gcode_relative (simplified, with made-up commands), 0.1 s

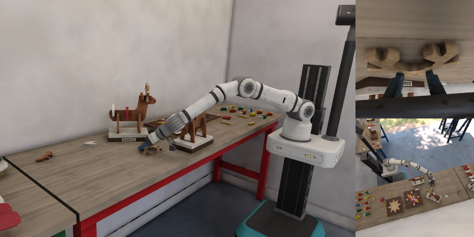R 719 -512 16, 15 -73 -66, 98 20 0, 41. Base. Camera 1565 370 490, -75 -61 -26, -64 77 5

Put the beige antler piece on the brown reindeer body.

G91 G1 X0.0 Y0.0 Z0.0 A0.0 B0.0 C0.0 S0.0
